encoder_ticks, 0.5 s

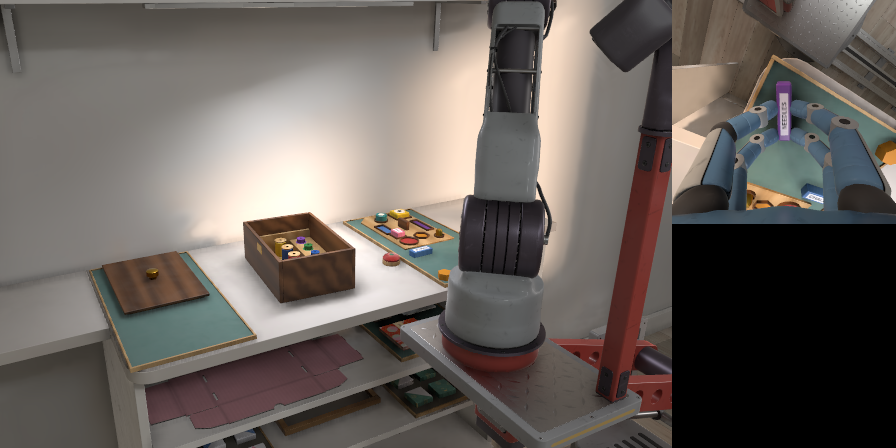R joints 131 29 124 0 27 -163, 4 -333 24, 0 0 -100, 85 53 0, 11, tips 19 -13 146, 18 14 146, -18 14 146, -18 -13 146. Torso joints 359. Base. Camera 953 686 601, -43 -83 -35, -89 46 0
3544,2373,3462,2044,2356,192,11,19,-13,146,18,14,146,-18,14,146,-18,-13,146,359,0,0,2048

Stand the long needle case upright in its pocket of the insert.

3485,2369,3361,2044,2460,345,0,19,-3,143,18,0,141,-18,1,141,-18,-2,142,359,0,0,2048
